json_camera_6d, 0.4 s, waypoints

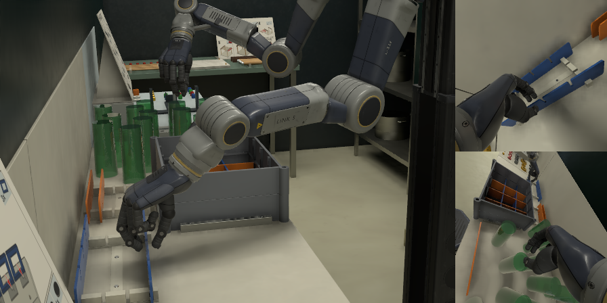R -122 -165 1625, 3 96 28, -26 28 -93, 15, tips 15 32 124, 24 61 125, 6 62 125, -10 40 67, -22 39 60. L -134 148 1004, -6 97 26, 98 1 18, 14, tips 15 -32 124, 23 -62 126, 6 -61 125, -10 -40 66, -22 -39 59. Base. Camera 475, -3 -96 -27
{"right": {"position": [-0.122, -0.165, 1.625], "rotation": [0.965, 0.040, -0.259, -0.260, 0.276, -0.926], "gripper": 0.015, "thumb": [0.015, 0.032, 0.124], "index": [0.024, 0.061, 0.125], "middle": [0.006, 0.062, 0.125], "ring": [-0.010, 0.040, 0.067], "little": [-0.022, 0.039, 0.060]}, "left": {"position": [-0.134, 0.148, 1.004], "rotation": [-0.168, -0.262, 0.950, 0.984, 0.009, 0.177], "gripper": 0.014, "thumb": [0.015, -0.032, 0.124], "index": [0.023, -0.062, 0.126], "middle": [0.006, -0.061, 0.125], "ring": [-0.010, -0.040, 0.066], "little": [-0.022, -0.039, 0.059]}, "base": [0.000, 0.000, 0.000]}

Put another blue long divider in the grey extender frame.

{"right": {"position": [-0.122, -0.165, 1.626], "rotation": [0.965, 0.040, -0.259, -0.260, 0.275, -0.926], "gripper": 0.015, "thumb": [0.015, 0.032, 0.124], "index": [0.024, 0.062, 0.125], "middle": [0.006, 0.062, 0.125], "ring": [-0.010, 0.040, 0.067], "little": [-0.021, 0.039, 0.060]}, "left": {"position": [-0.133, 0.164, 1.008], "rotation": [-0.172, -0.259, 0.950, 0.984, 0.008, 0.180], "gripper": 0.015, "thumb": [0.015, -0.032, 0.124], "index": [0.023, -0.062, 0.126], "middle": [0.006, -0.062, 0.125], "ring": [-0.010, -0.040, 0.066], "little": [-0.021, -0.040, 0.060]}, "base": [0.000, 0.000, -0.001]}
